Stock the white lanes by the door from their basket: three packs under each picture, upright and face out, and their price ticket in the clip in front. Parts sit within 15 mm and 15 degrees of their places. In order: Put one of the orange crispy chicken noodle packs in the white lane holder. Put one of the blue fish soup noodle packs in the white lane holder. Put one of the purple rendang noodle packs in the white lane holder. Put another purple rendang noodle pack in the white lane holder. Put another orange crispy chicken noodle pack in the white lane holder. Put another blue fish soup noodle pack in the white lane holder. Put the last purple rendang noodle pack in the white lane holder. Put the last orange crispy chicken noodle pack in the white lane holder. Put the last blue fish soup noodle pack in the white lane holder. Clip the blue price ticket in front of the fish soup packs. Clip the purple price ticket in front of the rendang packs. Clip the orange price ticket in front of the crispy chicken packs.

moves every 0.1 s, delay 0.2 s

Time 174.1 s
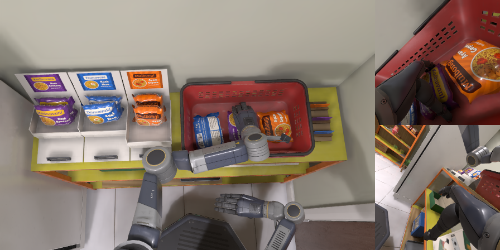C574 R537834260451587507414450512096t516482620i521611621m504612623r488612619l472610598e548809193 L549803334499600503507503400096t515526616i521385620m504381620r487386618l472389598e474765291

L500499499t500491504i500514502m500517503r500511501l500508504
L500499499t500501499i500509501m500515502r500506500l500503502
L500499499t500504496r500506500l500502501
hold
L500499498m500507501
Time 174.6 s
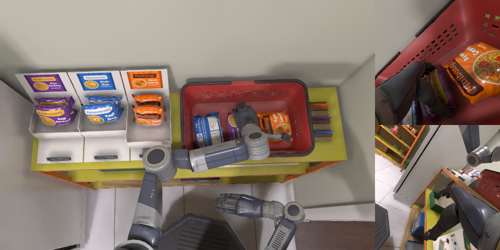C574 R537834260451587507414450512096t516482620i521611621m504612623r488612619l472610598e548809193 L549801335499600504507504400096t516523618i521402625m504396624r488400621l472402605e474764292

Lt499496502i500503501m500502501r500505500l500503502
L500499498t499491505i500507501m500503501
Lt499485507i500510502m500504501
Lt500484506m500505500
Li500507501
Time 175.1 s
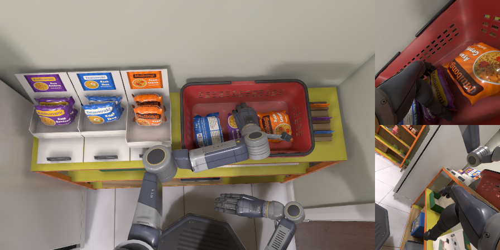C574 R537834260451587507414450512096t516482620i521611621m504612623r488612619l472610598e548809193 L549801335499600503507503400096t515525616i521405626m504399625r487404621l472406608e475764292

Lt500490503
hold
hold
hold
Lt499497501r500503501
Lt499496501i500506500m500502500l500499500
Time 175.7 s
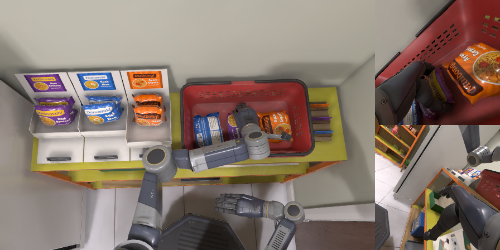C574 R537834260451587507414450512096t516482620i521611621m504612623r488612619l472610598e548809193 L549801335499600503507503400091t516512621i521408626m504403625r487404621l472407608e475764292

hold
Lr500504500
Lt499495501i500506500m500502500l500501500
Lm500503500r500505500
L499499499t499492502i500510499m500506500r500508500l500504501
L499498499t499492502i500509500l500504501
L500496499t499492502i500509500m500505500r500507500l500505501
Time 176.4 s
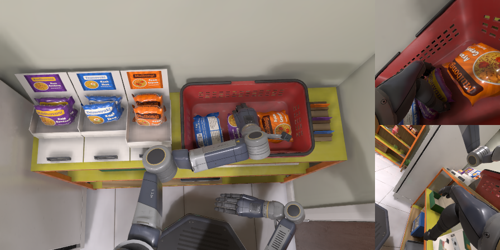C574 R537834260451587507414450512096t516482620i521611621m504612623r488612619l472610598e548809193 L549801335499600503507503400085t516509622i520411626m504406625r487407621l472408608e475764292

L500494500t499488504i500513500m500511500r500512500l500509501
L500491500t499492503i501510499m500509500r500514500l500511500
L499488499t499495502i501507499l500509500
L499485499t499498500i500502500r500508500
L499483499t499499500e502488504
